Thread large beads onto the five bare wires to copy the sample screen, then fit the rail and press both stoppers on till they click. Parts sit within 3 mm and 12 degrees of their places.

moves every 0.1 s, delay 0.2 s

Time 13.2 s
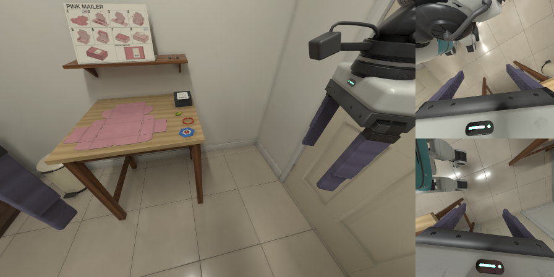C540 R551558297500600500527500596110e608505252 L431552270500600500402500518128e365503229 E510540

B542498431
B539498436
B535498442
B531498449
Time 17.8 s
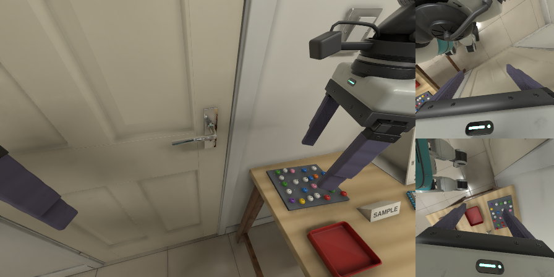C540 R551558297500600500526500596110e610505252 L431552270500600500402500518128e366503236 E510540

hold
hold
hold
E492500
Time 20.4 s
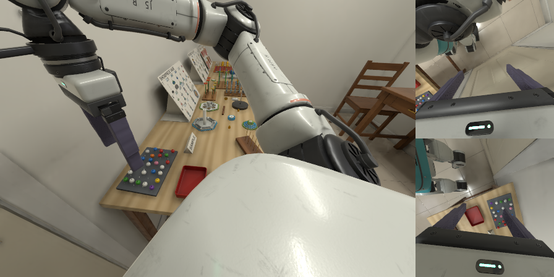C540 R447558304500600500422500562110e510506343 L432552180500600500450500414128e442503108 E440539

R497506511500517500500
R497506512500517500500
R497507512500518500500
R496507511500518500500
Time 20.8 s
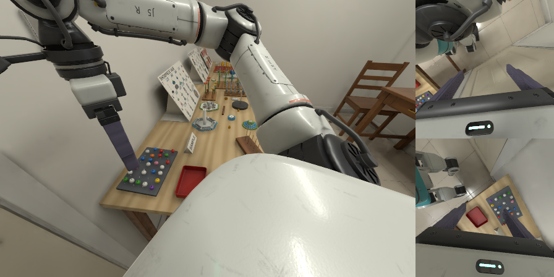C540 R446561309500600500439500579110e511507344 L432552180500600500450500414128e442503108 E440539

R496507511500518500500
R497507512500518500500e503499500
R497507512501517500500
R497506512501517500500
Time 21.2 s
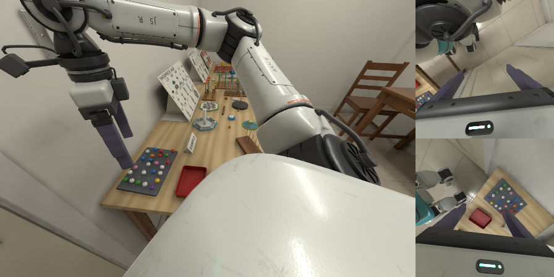C540 R444564314500600499464501593110e512508345 L432552180500600500450500414128e442503108 E440539

R496506512500518500500
R496507512500518500500
R497507512500517500500
R497506512500517500500
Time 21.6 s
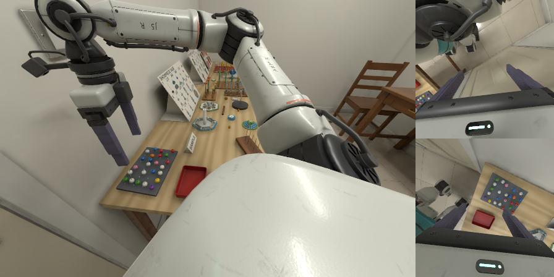C540 R442567319500600500491500600110e513508345 L432552180500600500450500414128e442503108 E440539

R497506511501518500500
R496507511501518500500
R496507512500518500500
R497507512500517500500
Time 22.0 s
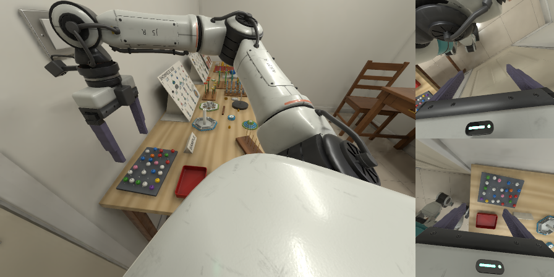C540 R441570325500600500518500598110e513509345 L432552180500600500450500414128e442503108 E440539

R497506512500517500500e501499500
R497506512500518500500
R496506511501518501500
R496507512501518500500
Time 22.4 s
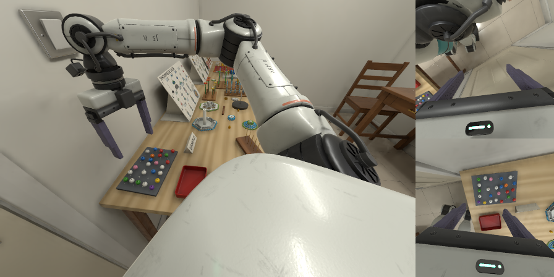C540 R440573330500600500544500590110e513510346 L432552180500600500450500414128e442503108 E440539

R497507512500517500500
R497507511500517500500
R497507512500518500500
R496507512500518500500
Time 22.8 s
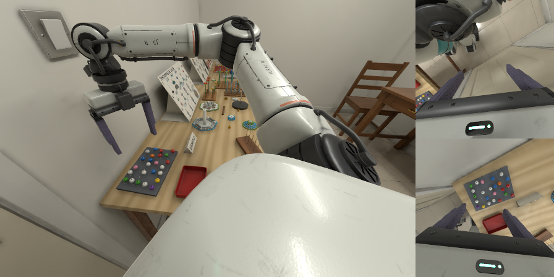C540 R438576335500600500567500574110e512511346 L432552180500600500450500414128e442503108 E440539

R496506511500517500500
R497506511501517500500
R497506511501516500500
R497505509500513500500
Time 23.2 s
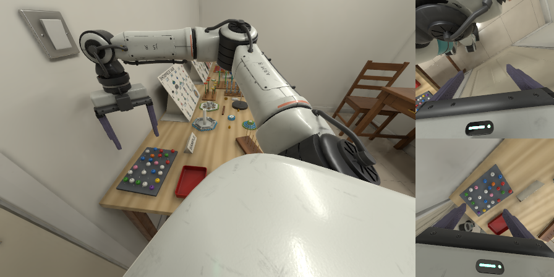C540 R436579340500600500585500553110e511512346 L432552180500600500450500414128e442503108 E440539

R498504506500510500500
R499502505500507500500e500497499
R499501503500505500500
R500501501
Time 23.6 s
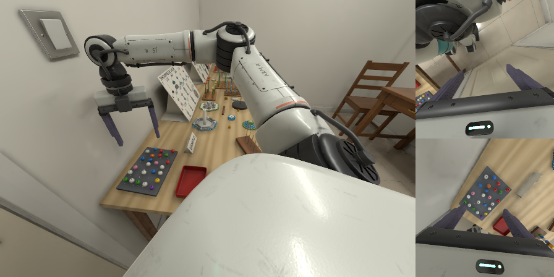C540 R436581344500600500594500535110e511513346 L432552180500600500450500414128e442503108 E440539

R500501501
hold
hold
hold
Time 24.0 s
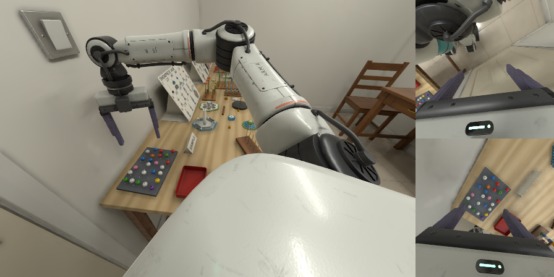C540 R435582345500600500595500532110e510512346 L432552180500600500450500414128e442503108 E440539

R501502501500498500460
R502504502500495500460
R504508505500490500460
R505511507500486501460
R506514509500484501460
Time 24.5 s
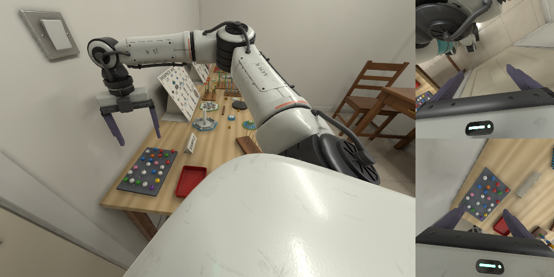C540 R436582345500600500593500536101e511513346 L432552180500600500450500414128e442503108 E440539

R507515510500482500460
R507515510500481500460
R507515510500482500460
R507515511501482500473
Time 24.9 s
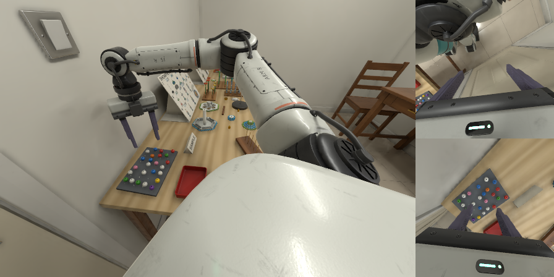C540 R438588349500600500582500558070e513517348 L432552180500600500450500414128e442503108 E440539

R507515511501482500500
R507515509500481500500
R507515509500481500500
R505513508500482500500
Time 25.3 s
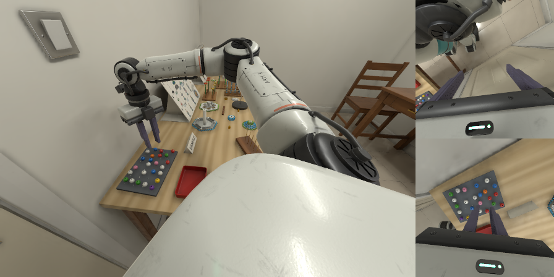C540 R442595354500600500562500578030e516521350 L432552180500600500450500414128e442503108 E440539

R505511507500482500500
R504509506500483500500e503500500
R503509504500485500500e502500500
R503511505500489500500
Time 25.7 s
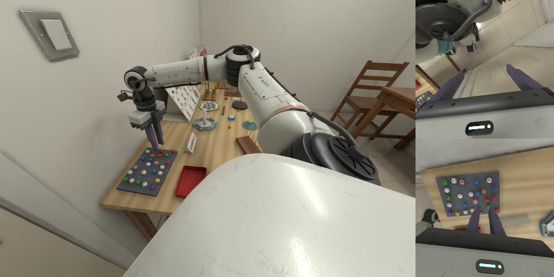C540 R444601357500600500537500593024e518524351 L432552180500600500450500414128e442503108 E440539

R505517508500494500500
R505521507500497500500
R503519504
R501513502
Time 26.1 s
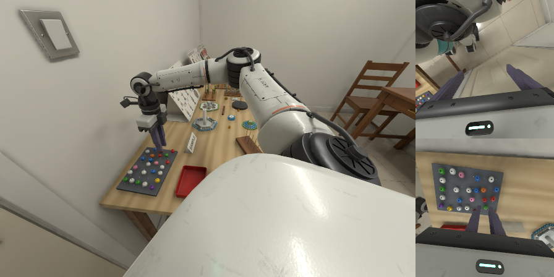C540 R446607360500600500520500598024e519525351 L432552180500600500450500414128e442503108 E440539

R501507501
hold
hold
hold
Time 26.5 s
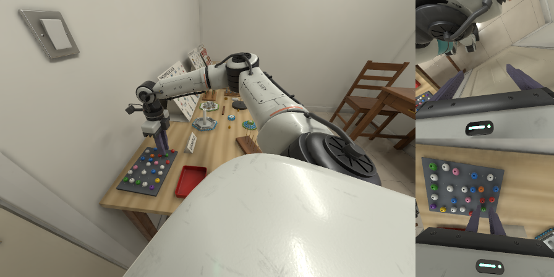C540 R447613361500600500519500598024e519528352 L432552180500600500450500414128e442503108 E440539

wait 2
R500500499500502500500
R500501499500505500500
R501502499500510500500
R501503499500513500500
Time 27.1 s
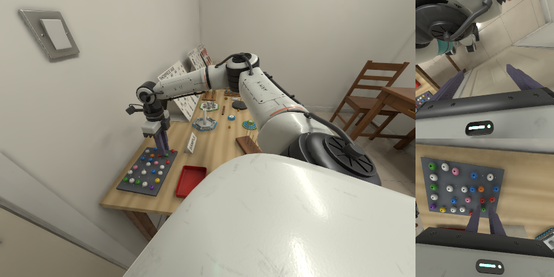C540 R447613361500600500520500598024e519528352 L432552180500600500450500414128e442503108 E440539

R501504499500513500500
R501504499500511500500
R501505499500508500500
R501507499500504500500
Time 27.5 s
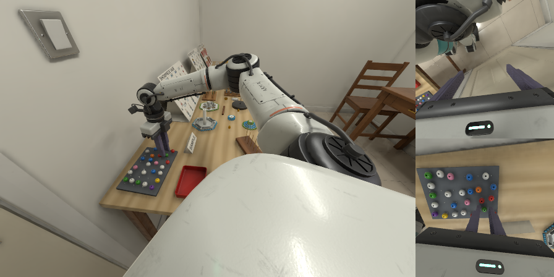C540 R447614360500600500537500593024e520528352 L432552180500600500450500414128e442503108 E440539

R500509500
R500510500
R500507500
hold
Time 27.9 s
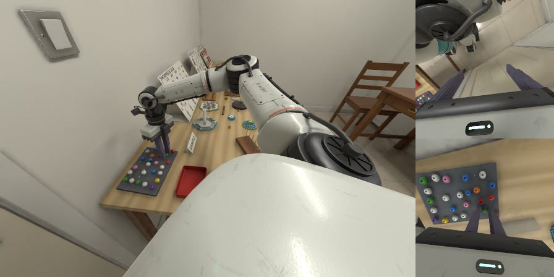C540 R448617360500600500544500590024e519529352 L432552180500600500450500414128e442503108 E440539

hold
R500499500500500500491
hold
hold
hold
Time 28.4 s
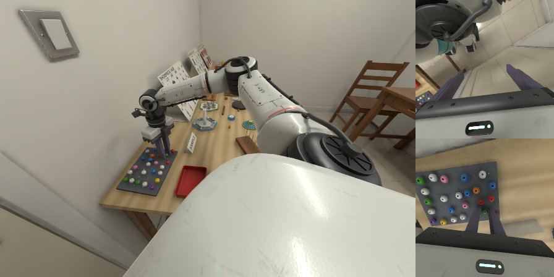C540 R448619360500600500544500590024e519530352 L432552180500600500450500414128e442503108 E440539

hold
hold
R500492500500500500497
R501482500
R506469500
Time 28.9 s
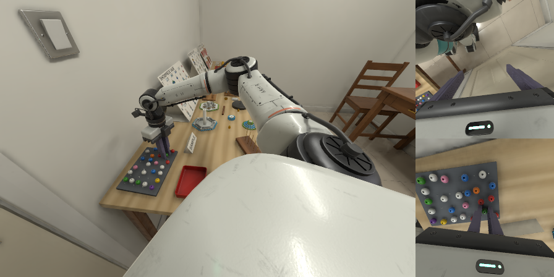C540 R448618360500600500544500590017e519530352 L432552180500600500450500414128e442503108 E440539

R512463500500501500500
R520469499500504500500e522490500
R528479499500507500500e528495500
R539485499500510500500e540502499
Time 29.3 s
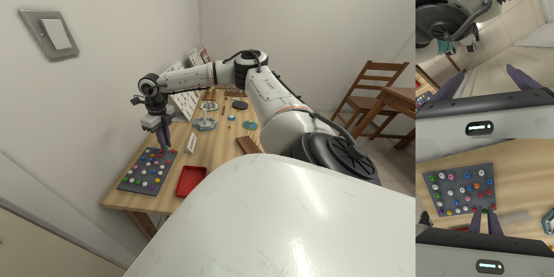C540 R451605360500600500545500589017e524526352 L432552180500600500450500414128e442503108 E440539

R549489499499512499500e548510497
R553490499499512499500e552514493
R553490500500512499500
R553490499500511499500
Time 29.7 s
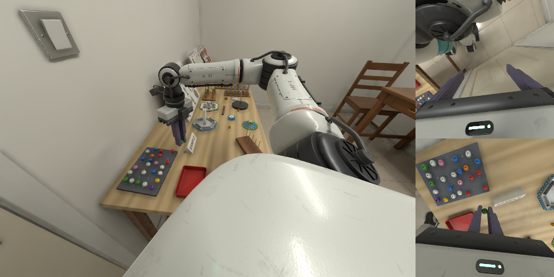C540 R470598360499600500559500581017e542527351 L432552180500600500450500414128e442503108 E440539

R553490499499511499500
R554490499499512499500
R554490500500512499500
R553491500500512499500
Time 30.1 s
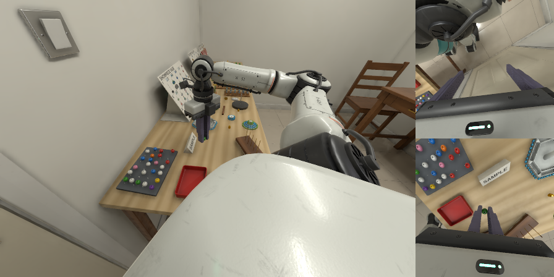C540 R494593359499600500572501569017e564538345 L432552180500600500450500414128e442503108 E440539

R553491499499512498500e530519474
R554490500499511498500e530509472
R554489500500511499500e532501468
R554489500500512499500e530494467
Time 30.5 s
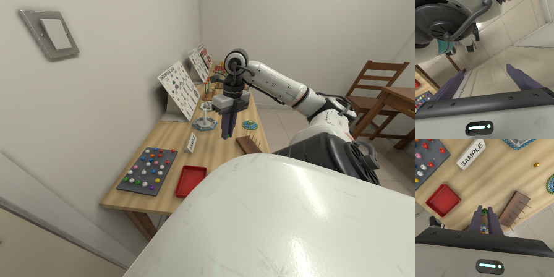C540 R517589359499600500584501555017e580551333 L432552180500600500450500414128e442503108 E440539

R551490500499512498500e527490468
R541494500499511499500e520489473
R530498500500509499500e516489477
R523504500500505499500e513489480
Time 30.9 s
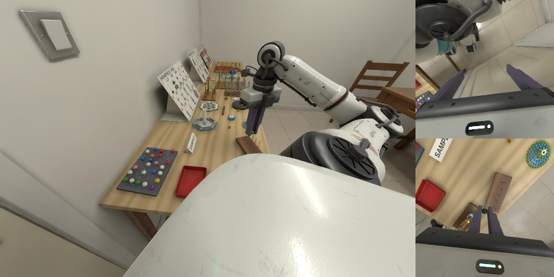C540 R540585359499600500592501539017e593550319 L432552180500600500450500414128e442503108 E440539

R519509500e511490481
R511509500e508491486
R503506500e503492495
R500503500
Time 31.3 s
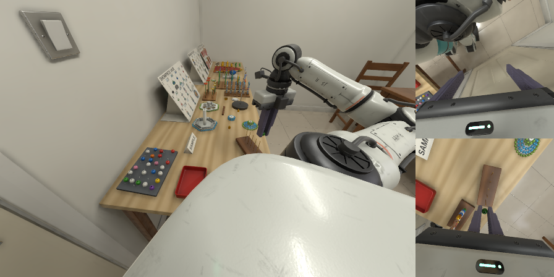C540 R550588359499600500595501533017e599546309 L432553180500600500450500414128e442503108 E440539

hold
hold
hold
hold
R499505502
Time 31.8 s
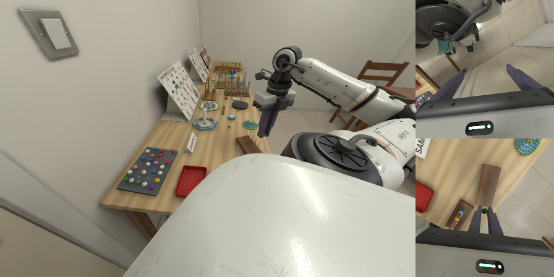C540 R550588359500600500594500533017e600543307 L432552180500600500450500414128e442503108 E440539

R498510504e501493499
R498513504e503487496
R499514503e503486496
R500512501e501489497
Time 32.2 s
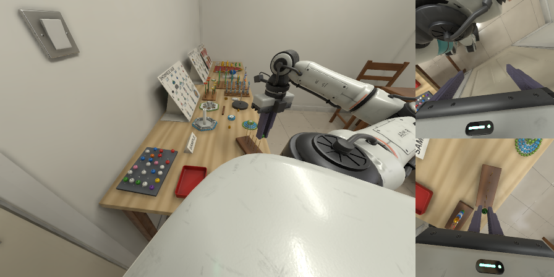C540 R549591360500600500594500533017e600543307 L432552180500600500450500414128e442503108 E440539

R500510500e502493496
R500513500
R500519500
R500525500
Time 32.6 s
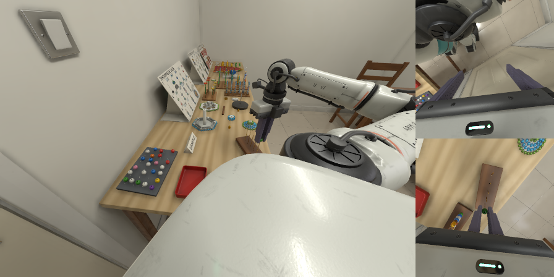C540 R549597360500600500594500533017e601538306 L432552180500600500450500414128e442503108 E440539

R500528501
R500528500
R500525500501501500500e501505500
R500518500
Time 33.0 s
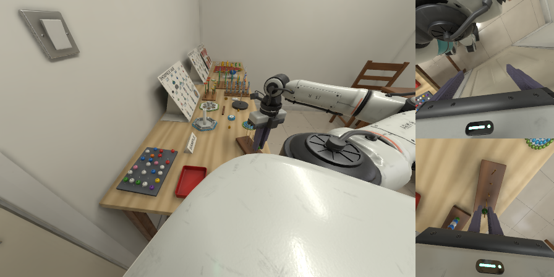C540 R549608360500600500594500533017e601538306 L432552180500600500450500414128e442503108 E440539

R500511501
R500505500
hold
R500500500
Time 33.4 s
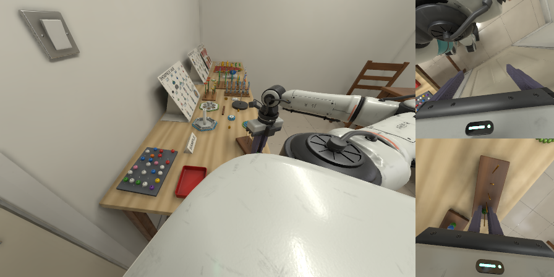C540 R549615360500600500595500532017e601539306 L432552180500600500450500414128e442503108 E440539

hold
hold
R500500500500500500507
hold
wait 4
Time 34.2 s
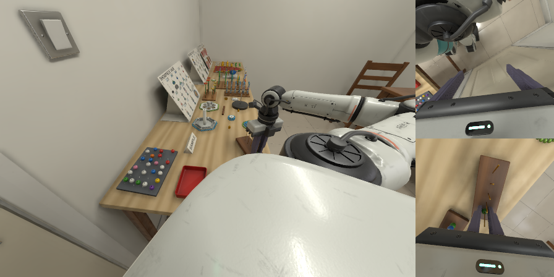C540 R549616360500600500595500532024e601539306 L432552180500600500450500414128e442503108 E440539

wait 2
R500491500
R500480500
R500466500e501498499 Le500500500
R499455500e500498501 Le500500501
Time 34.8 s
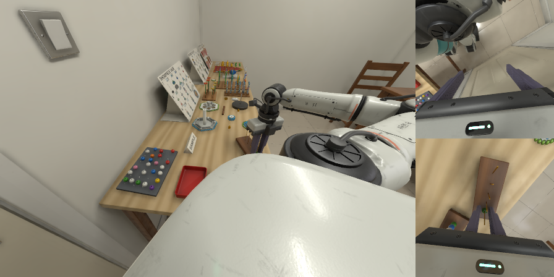C540 R549613360500600501595500532024e601539306 L432552180500600500450500414128e442503108 E440539

R496451500e497497506
R490455500e494489512
R474473501e489483521
R457492502499501500500
